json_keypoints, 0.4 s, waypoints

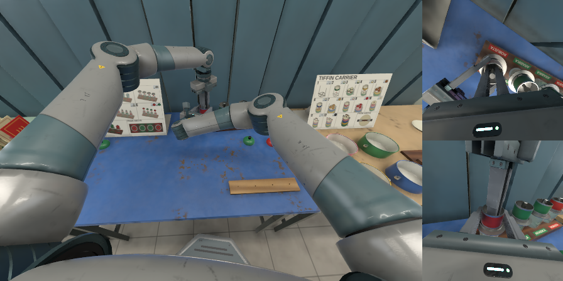R 780 120 125, 94 -23 -24, -24 -97 0, 57. L 773 119 127, 0 0 -100, 75 -66 -1, 15. Base. Head 7 49. Camera 134 10 601, 65 8 -75, 12 -99 0
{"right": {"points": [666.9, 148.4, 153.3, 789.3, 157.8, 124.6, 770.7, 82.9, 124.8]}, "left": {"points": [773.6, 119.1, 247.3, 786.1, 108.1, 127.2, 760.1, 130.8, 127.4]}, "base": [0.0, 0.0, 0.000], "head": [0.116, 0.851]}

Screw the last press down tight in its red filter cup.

{"right": {"points": [665.7, 148.6, 152.8, 787.1, 154.3, 124.3, 770.8, 87.4, 124.4]}, "left": {"points": [775.2, 120.2, 246.0, 772.4, 110.0, 126.1, 776.9, 129.5, 126.0]}, "base": [0.0, -0.1, 0.000]}
